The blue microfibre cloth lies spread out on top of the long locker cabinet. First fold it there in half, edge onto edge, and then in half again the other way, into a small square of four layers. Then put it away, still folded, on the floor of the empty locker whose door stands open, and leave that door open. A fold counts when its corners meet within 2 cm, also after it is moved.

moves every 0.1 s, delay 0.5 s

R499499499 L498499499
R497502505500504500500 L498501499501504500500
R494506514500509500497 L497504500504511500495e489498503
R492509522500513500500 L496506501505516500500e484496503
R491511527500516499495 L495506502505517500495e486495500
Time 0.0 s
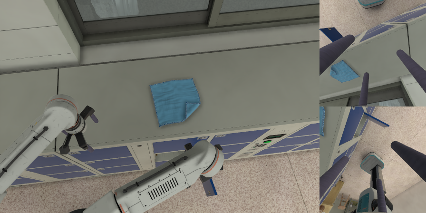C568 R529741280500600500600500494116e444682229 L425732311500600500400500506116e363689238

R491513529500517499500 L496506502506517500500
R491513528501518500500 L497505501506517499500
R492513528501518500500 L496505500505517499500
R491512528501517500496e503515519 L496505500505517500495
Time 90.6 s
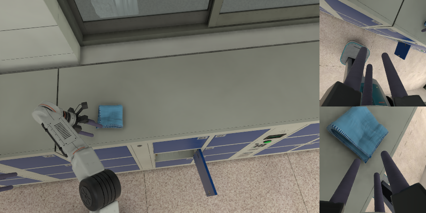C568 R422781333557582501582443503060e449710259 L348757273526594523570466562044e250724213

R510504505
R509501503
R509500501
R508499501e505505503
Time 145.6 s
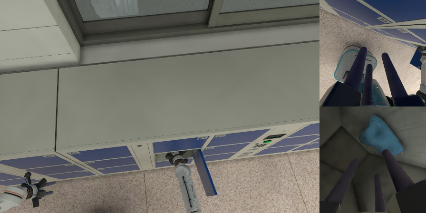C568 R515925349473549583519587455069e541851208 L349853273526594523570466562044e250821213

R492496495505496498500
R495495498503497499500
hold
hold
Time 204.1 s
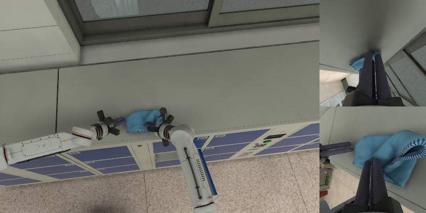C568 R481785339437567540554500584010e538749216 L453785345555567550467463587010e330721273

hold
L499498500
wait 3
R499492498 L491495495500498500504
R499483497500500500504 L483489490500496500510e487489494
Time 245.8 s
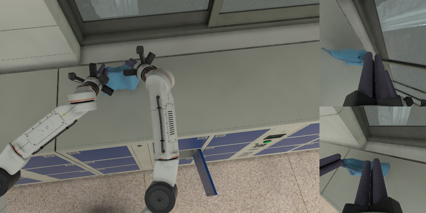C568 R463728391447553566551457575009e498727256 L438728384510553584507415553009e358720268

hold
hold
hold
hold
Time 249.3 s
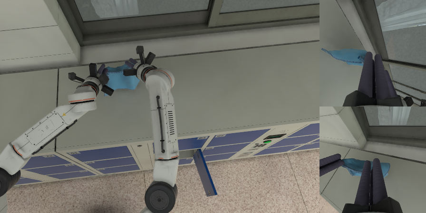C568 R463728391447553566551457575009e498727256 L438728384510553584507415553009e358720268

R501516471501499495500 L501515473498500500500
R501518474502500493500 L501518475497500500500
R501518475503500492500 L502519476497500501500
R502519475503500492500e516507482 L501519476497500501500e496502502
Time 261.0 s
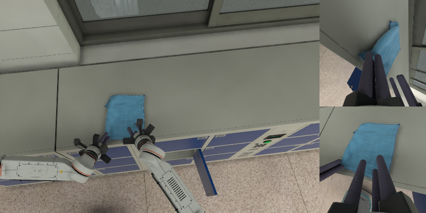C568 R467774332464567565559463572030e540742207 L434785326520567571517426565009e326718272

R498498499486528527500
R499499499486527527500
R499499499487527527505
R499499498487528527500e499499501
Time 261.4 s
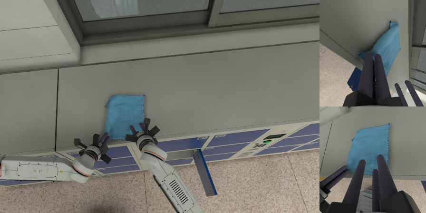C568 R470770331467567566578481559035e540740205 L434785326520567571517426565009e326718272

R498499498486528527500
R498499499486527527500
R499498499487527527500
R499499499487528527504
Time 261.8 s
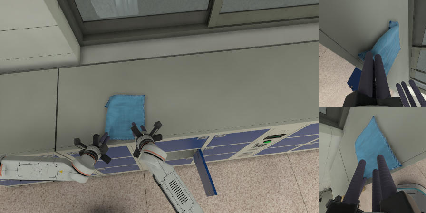C568 R470770331467567566594527520035e539738204 L434785326520567571517426565009e326718272

R499498499486528527500
R499500499488525523500e499498502
R501504498495516511500
R503507498500508500500
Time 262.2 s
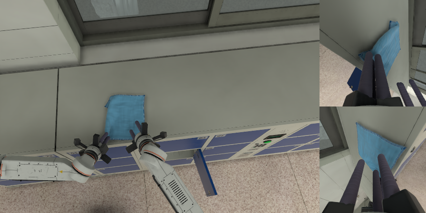C568 R470770331467567566573563473040e539737204 L434785326520567571517426565009e326719272

R504506498502505496500
R502505498502504496500
R501503499501503498500
hold
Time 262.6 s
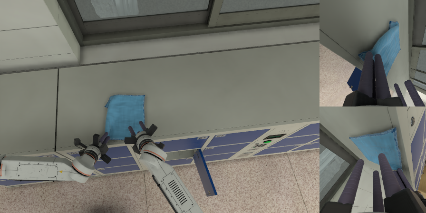C568 R470770331468567566527574438044e539735204 L434785326520567571517426565009e326719272

hold
hold
hold
hold
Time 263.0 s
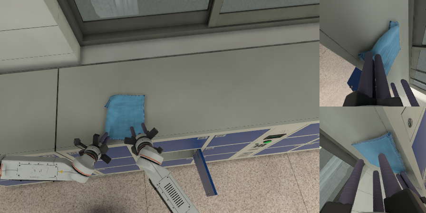C568 R471773331476567570522574437044e539736203 L434785326520567571517426565009e326719272

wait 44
R496508498500497500500
R494519497500494500500
R495524497500494500500
R496524498500495500500
R497519498
R498513498500499500489
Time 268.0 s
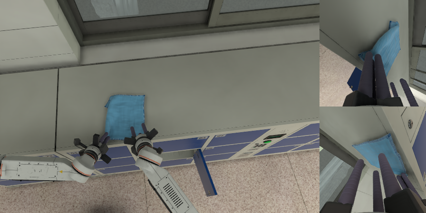C568 R472774331477567570521574436044e539736203 L434785326520567571517426565009e326719272

R498507498
R498505497500500500481
R497504497
R496503496500500500491
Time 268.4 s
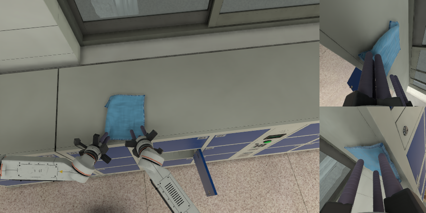C568 R470784330471567568527574438044e540739203 L434785326520567571517426565009e326719272

R495504496
R496503496499501499485
R495504495
R495504496
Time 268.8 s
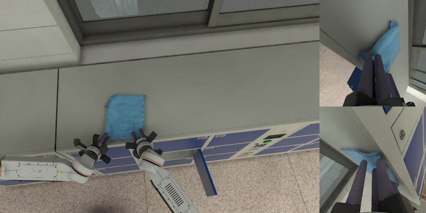C568 R469787330470567568527574439024e540740203 L434785326520567572517426565009e326719272

R497504496
R498504497
R498503498
R498501498
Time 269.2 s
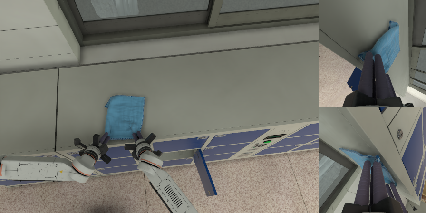C568 R468788329470567568527574439009e540741203 L434785326520567571517426565009e326719272

R499496499
R499490499 L499498499
R499483499 L499491499
R499479498 L498484499
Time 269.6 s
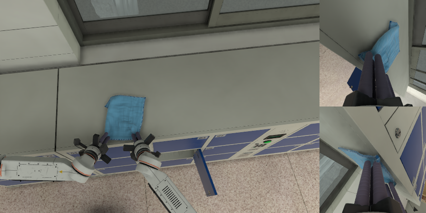C568 R467788328471567569527575439009e540741202 L434785326520567571517426565009e326719272

R498481498 L498484498
R498487499 L499488498
R499493500 Le501501501
L499497499
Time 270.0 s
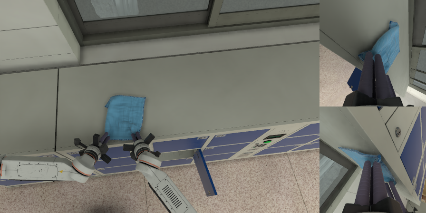C568 R467786328471567568527574438009e540740202 L434785326520567571517426565009e326719272

L499499499
hold
hold
hold
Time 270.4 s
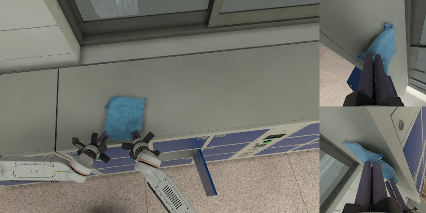C568 R467779327471567568527574438009e539737202 L434779326520567571517426565009e325716270

hold
hold
hold
hold
hold
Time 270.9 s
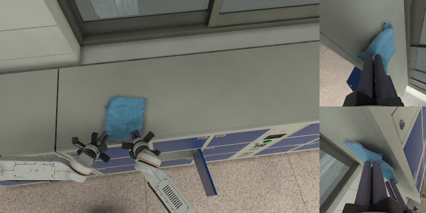C568 R467779328471567568527574438009e539737202 L434779326520567571517426565009e325716270

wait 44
R498489504 L499490504
R498479510500499500500e495491510 L499480509501501500500e498500500
R498473513 L498473512e497500500
R497471515501499500500 L498470514500502500500e498499499
R498469515 L499469514e499498498
R498469514 L499469513e501498499
R498468513501499500500 L499468511501501500500e502496498
R498468512 L499467509e503495497
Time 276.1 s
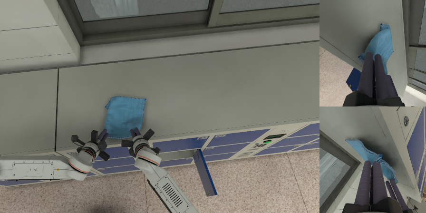C568 R467774330470568568527574438009e538735204 L434775328520567572518426564009e325715270

R497467509501498501500 L498466507502499499500e504494496
R497466507502498501500 L498466506e505492496
R498465505 L498466503502499500500e506491495
R498465503501499501500 L498466500502498500500e507491494
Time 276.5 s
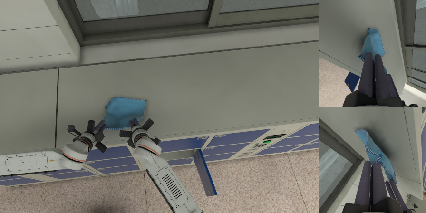C568 R466762337470567568528574439009e534728209 L434762335521567571519426564009e324714269

R499467495501499500500 L499467493e506490493
R500469487501499500500 L500470486501499499500e505489492
R500474482 L501476482
R501482483 L501483483
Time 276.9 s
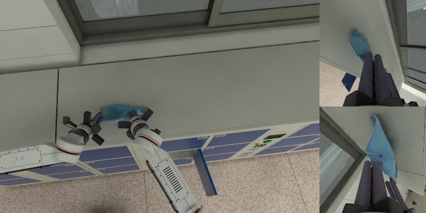C568 R466748342467566568529575441009e531723212 L433747339521566572518425563009e325710267

R500491490 L500490490
hold
hold
hold
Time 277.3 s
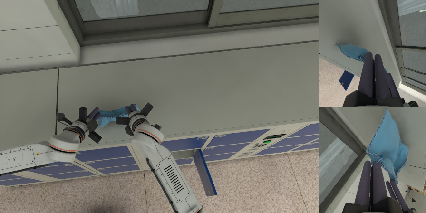C568 R466733341466565568529576442009e529719212 L434733337520564574517423562009e326705263

hold
R499498497 L499498497
hold
hold
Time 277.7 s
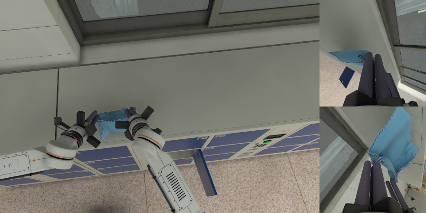C568 R466729336466565568529576442009e530718209 L434729332520564574517423562009e327702260

hold
hold
hold
hold
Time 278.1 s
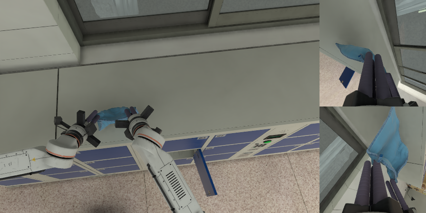C568 R466729336466565568529576442009e530718209 L434729332520564574517423562009e327702260

hold
hold
hold
hold
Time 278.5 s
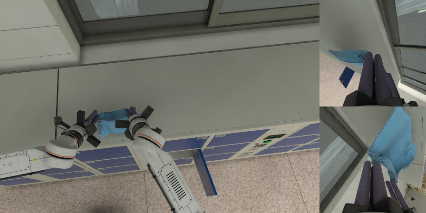C568 R466729336466565568529576442009e530718209 L434729332520564574517423562009e327702260

hold
hold
hold
hold
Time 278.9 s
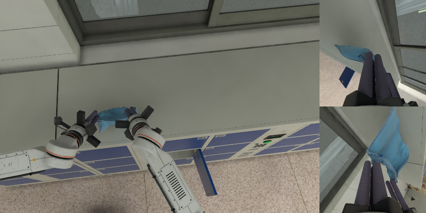C568 R466729336466565568529576442009e530718209 L434729332520564574517423562009e327702260

hold
hold
hold
hold
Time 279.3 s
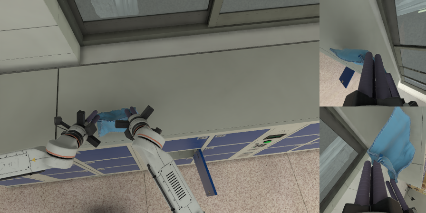C568 R466729336466565568529576442009e530718209 L434729332520564574517423562009e327702260

hold
hold
hold
hold
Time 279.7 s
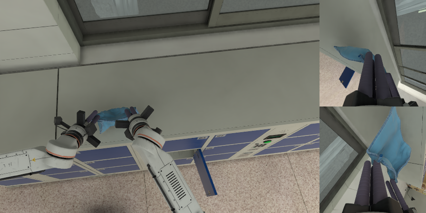C568 R466729336466565568529576442009e530719209 L434729332520564574517423562009e327702260

hold
hold
hold
hold
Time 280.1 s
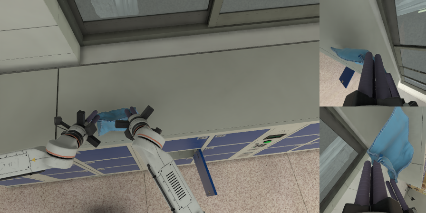C568 R466729336466565568529576442009e530719209 L434729332520564574517423562009e327702260

hold
hold
hold
hold
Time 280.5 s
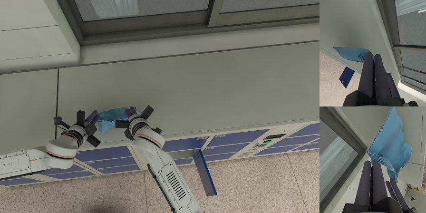C568 R466729336466565568529576442009e530719209 L434729332520564574517423562009e327702260

hold
hold
hold
hold
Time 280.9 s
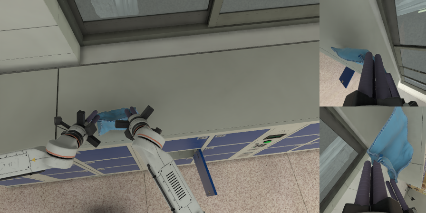C568 R466729336466565568529576442009e530718209 L434729332520564574517423562009e327702260

hold
hold
hold
hold
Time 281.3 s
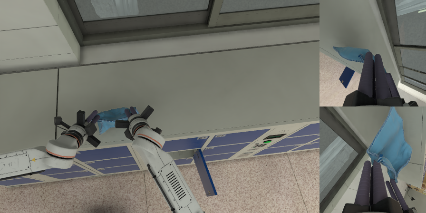C568 R466729336466565568529576442009e530718209 L434729332520564574517423562009e327702260

hold
hold
hold
hold
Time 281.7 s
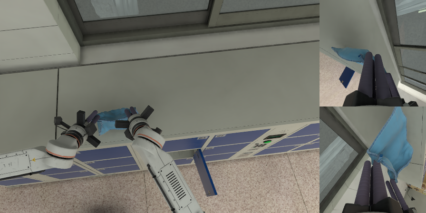C568 R466729336466565568529576442009e530718209 L434729332520564574517423562009e327702260

hold
hold
hold
hold
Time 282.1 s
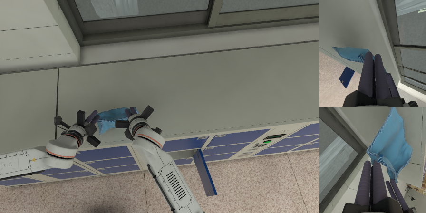C568 R466729336466565568529576442009e530718209 L434729332520564574517423562009e327702260

hold
L499498499502504505500
L500498499505507510500
L500498499506508512500
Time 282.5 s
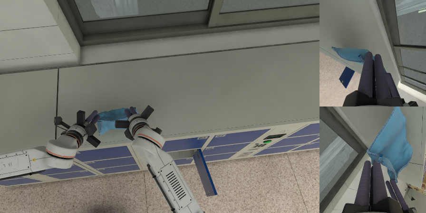C568 R466729336466565568529576442009e530718209 L434729332520564574517423562009e327702260

L500497499506509513500e504504504
L499497499506509513500
L499498499506509513500
L500497499506509513500
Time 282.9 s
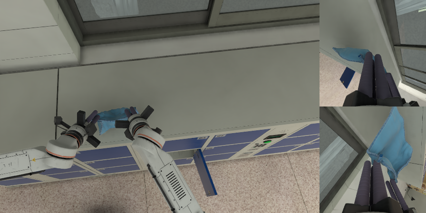C568 R466729336466565568529576442009e530719209 L434729332520564574521423561009e327702260

L501497499506509512500
L500497499506509511500e501505505
L500498499505508510500
L499499499503505507500
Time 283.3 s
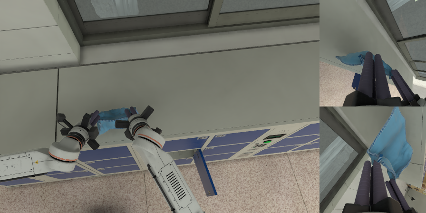C568 R466729336466565568529576442009e530718209 L435728332518561577543424549009e328702261

hold
hold
hold
hold
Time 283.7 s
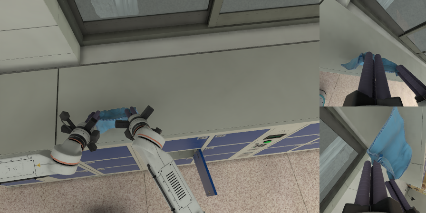C568 R466729336466565568529576442009e530718209 L436727332518557580563431535009e328703261

hold
hold
hold
hold
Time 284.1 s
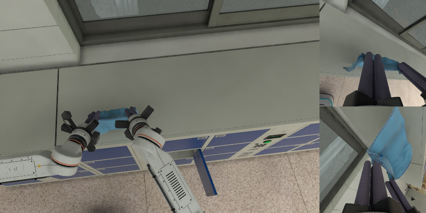C568 R466729336466565568529576442009e530718209 L436727332518556581569434530009e328703262

hold
hold
hold
hold
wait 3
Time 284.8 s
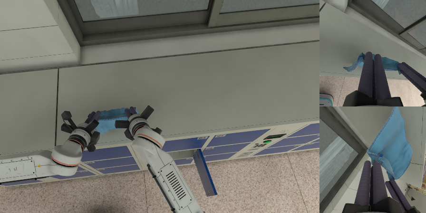C568 R466729336466565568529576442009e530718209 L436727332518556581569434531009e328703262

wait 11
R498507503 L498508503
R498516509 L497516509
R497520516 L496519517e500515511
R496518521 L496518522e501518513
R495516524 L495517524500499499500e502517512
R495515524501500500500 L495516523500498497500e502515511
R496516522 L496517522499497496500e503515510
R497517521 L496518521498497495500e504516510
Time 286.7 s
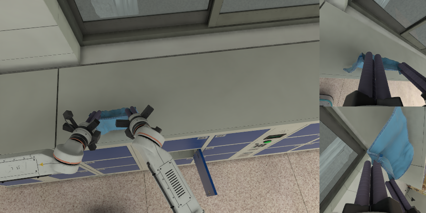C568 R466734339466565568529576442009e530719210 L435732335518556581569434531009e328704263

R497519521 L495519521497496495500e504516510
R496519521 L495520521497495494500e505516510
R496519521 L495520521497494493500e506516509
R496520520 L495520520496494493500e506517508
